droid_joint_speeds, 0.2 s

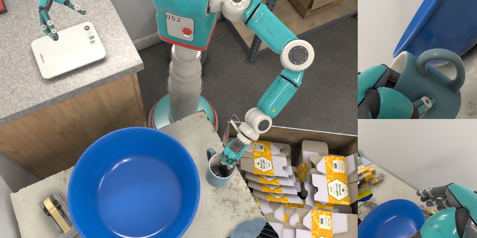R joints 109 52 -41 94 -94 90 -91, 368 -146 1263, 27 80 -54, 93 -36 -8, 63, tips 10 -8 81, 14 69 82, 3 70 83, -8 70 80, -19 69 68. L joints 69 71 -98 90 38 0 41, 399 251 841, 32 -13 -94, -86 37 -34, 0, tips 13 -24 81, 14 -33 82, 3 -31 80, -8 -30 79, -18 -48 72. Torso joints 353. Camera 730 217 1796, -40 -13 -91, -33 94 1

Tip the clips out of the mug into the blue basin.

[0.00, 0.00, 0.00, 0.00, 0.00, 0.00, 0.00, 0.00, 0.000, 0.000, 0.000, 0.000, 0.000, 0.000, 0.000, 0.000, 0.000, 0.000, 0.000, 0.000, 0.000, 0.000, 0.000, 0.06, 0.01, -0.05, 0.03, 0.00, -0.01, 0.02, 1.00, -0.001, -0.003, -0.005, -0.003, 0.011, -0.003, -0.002, 0.007, -0.005, 0.000, 0.000, 0.000, 0.000, 0.008, 0.000, 0.000]
